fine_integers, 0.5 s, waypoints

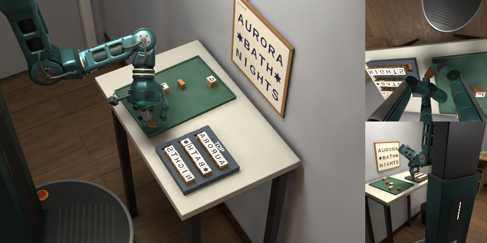R 366 -42 76, 8 -11 -99, 23 97 -8, 32, tips 0 30 106, 18 11 157, -19 11 157. Base. Camera 391 -1190 1357, 4 67 -74, 100 -8 -2
36554,-4214,7570,3548,30288,-1466,3223,0,2976,10641,1840,1062,15748,-1926,1112,15713,0,0,0

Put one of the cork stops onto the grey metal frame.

40217,-8779,7950,-5256,28031,-9375,1707,0,2962,10692,721,409,15317,-801,498,15295,-7,-2,5
